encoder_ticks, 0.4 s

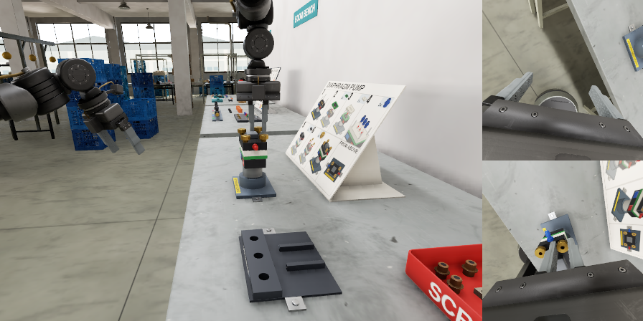R joints 80 -2 -106 33 -73 7 95, 646 -121 156, 0 0 -100, 54 -84 0, 20. L joints -6 2 -16 121 -1 -90 17, 427 157 111, 40 -11 -91, -3 -99 11, 110. Torso joints 912. Base. Camera -7 -512 298, 79 54 -29, 56 -83 -2
2959,2024,846,2422,1215,2129,3125,20,1980,2067,1869,3427,2036,1022,2239,110,912,0,0,2048

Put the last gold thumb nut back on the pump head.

2951,2024,882,2405,1199,2101,3667,30,1979,2067,1869,3427,2036,1022,2238,110,912,0,0,2048
